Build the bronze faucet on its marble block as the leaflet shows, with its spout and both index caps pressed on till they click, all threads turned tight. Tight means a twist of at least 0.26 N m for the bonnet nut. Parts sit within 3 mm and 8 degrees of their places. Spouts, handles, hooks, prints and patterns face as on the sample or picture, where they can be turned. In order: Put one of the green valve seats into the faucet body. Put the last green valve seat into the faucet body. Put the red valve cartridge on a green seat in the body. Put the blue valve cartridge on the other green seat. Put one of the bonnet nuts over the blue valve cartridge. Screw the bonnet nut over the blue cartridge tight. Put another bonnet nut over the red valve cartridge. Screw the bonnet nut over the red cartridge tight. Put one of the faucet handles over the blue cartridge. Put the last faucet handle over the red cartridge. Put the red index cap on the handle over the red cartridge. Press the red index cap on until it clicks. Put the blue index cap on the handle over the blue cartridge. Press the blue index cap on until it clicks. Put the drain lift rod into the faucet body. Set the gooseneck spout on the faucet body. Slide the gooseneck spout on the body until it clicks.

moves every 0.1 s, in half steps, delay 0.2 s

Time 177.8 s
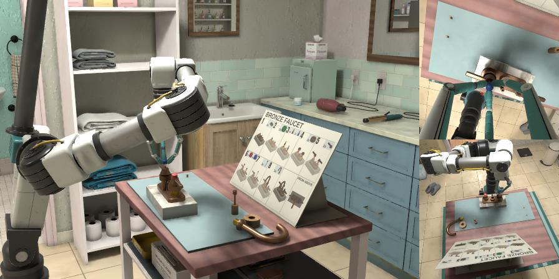C514 R463610612500600500520500402013t500489699i511507699m488507699e488555529

R504512505
R502512506t500506498i489495496m510495496
R501512504
R501512504t500505498m509495497
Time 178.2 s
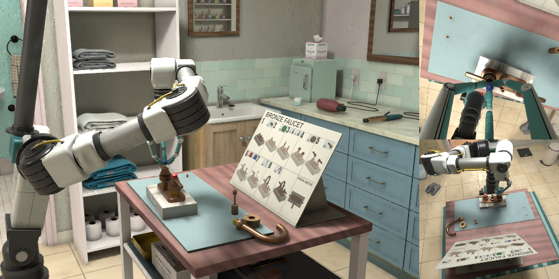C514 R463611612500600500520500402013t500489699i511507699m488508699e488555529

R501512504m510495496
R503512503t500506498m511495496
R503512503t500507498i487494495m513494496
R503512503t500508497i486493494m513494495
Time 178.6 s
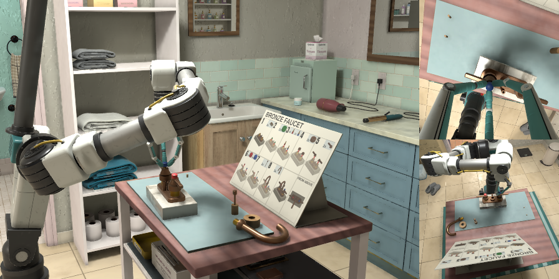C514 R463613613500600500520500402013t500489699i511507699m488507699e488556529

R501510504m514494495
hold
hold
hold
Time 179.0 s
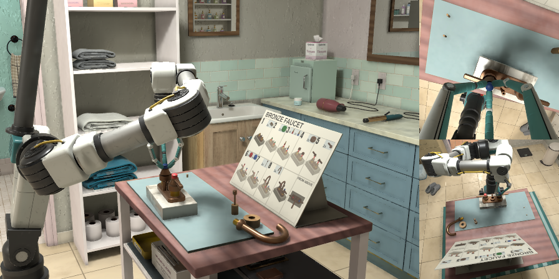C514 R463614612500600500520500402013t500489698i511507699m488507699e489557529

hold
hold
R503506503
hold
hold
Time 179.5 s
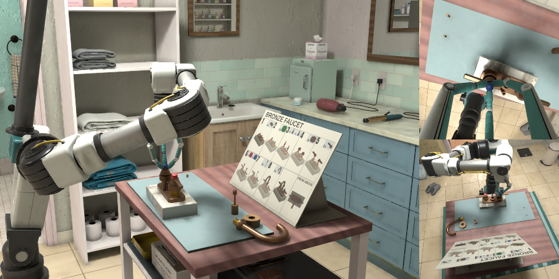C514 R463614613500600500520500402013t500489698i511507699m488508699e489557529

hold
Rt500504499i493497498m507497498
R500504503t500501500i500500501m500500501
Rt500499500i501500500m499500500
Rt500498500i501501500m499501500
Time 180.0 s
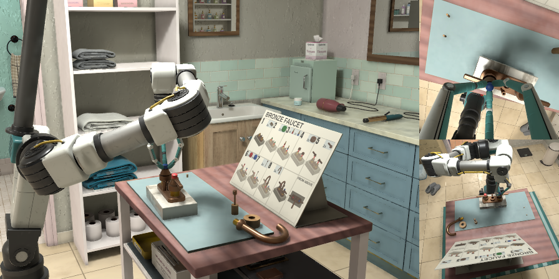C514 R463615613500600500520500402013t500489698i511507699m488508699e489557529

R503504503t500498499i501501499m498501499
Rt500497500i502501500m498501500
Ri502501500m498501500
Rt500497500
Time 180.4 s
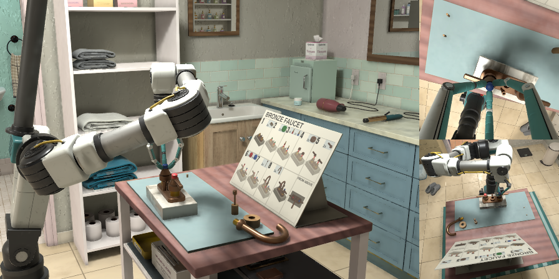C514 R463615612500600500520500402017t500487698i513508699m487508699e489557529

R500498503t500497501
R500490503t500497501i501501501
R501482502m499500501
R501478502
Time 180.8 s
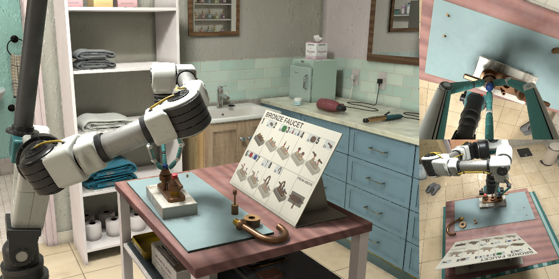C514 R463614612500600500520500402022t500483699i515509699m485509699e489557529

R501482502
hold
hold
hold
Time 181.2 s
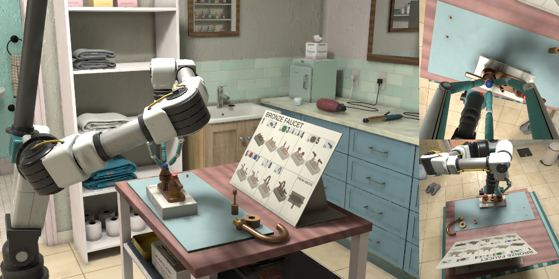C514 R463611612500600500520500402025t500482699i516510700m484510700e488555529

hold
Rt500505500i495497500m505497500
hold
Rt500505500i495497500m505497500
Rt500505500i495497500m505497500
Rt500505500i495497500m505497500
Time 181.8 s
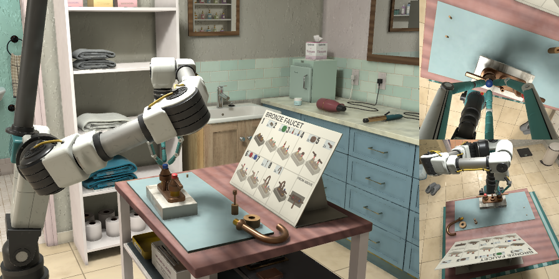C514 R463610612500600500520500402017t500485699i512508700m487508700e488555529

Rt500505500i495497500m505497500
Rt500505500i495496500m505497500
Rt500505500i495497500m505497500
R503504503t500505500
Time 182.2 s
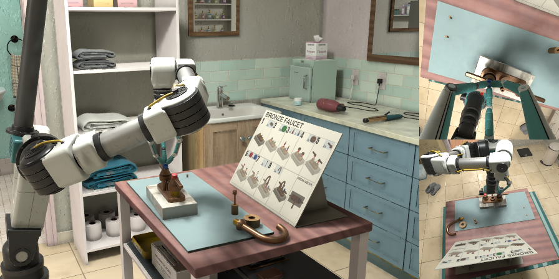C514 R463611612500600500520500402004t500491699i507504700m493504700e488555529

R503508503t500505498i492496497m507496497
R503514503t500506498i491495496m508495496
R501518504m509495496
R501522504
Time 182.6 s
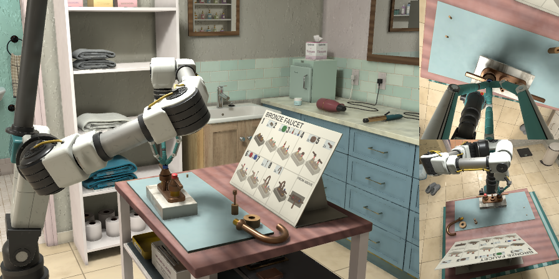C514 R463611612500600500520500402000t500494700i505503701m495503701e488555529

R501526504
R503528503497500500500t500507497i490494496m510495496
R503534503
R504536505
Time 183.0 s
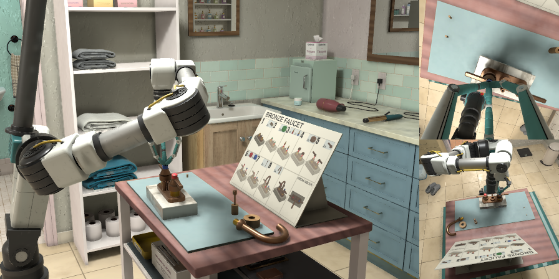C514 R463611612500600501520501402000t500494700i505502700m495502700e488556529

hold
R504530505
R503522503
R503512503
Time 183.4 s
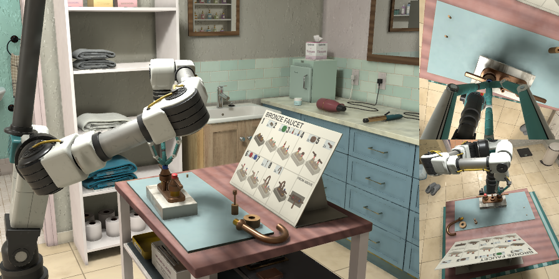C514 R463612612500600500520500402000t500494699i505502699m495503699e488556529

R503502503
R503498503e491480484
R503498503500500500500
Rt500507498
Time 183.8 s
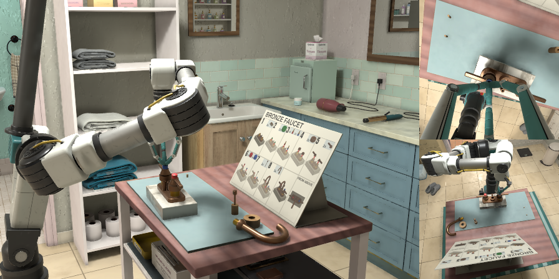C514 R463611612500600500520500402000t500494699i504502699m495503699e488556530

hold
R500500503i490495497
hold
hold
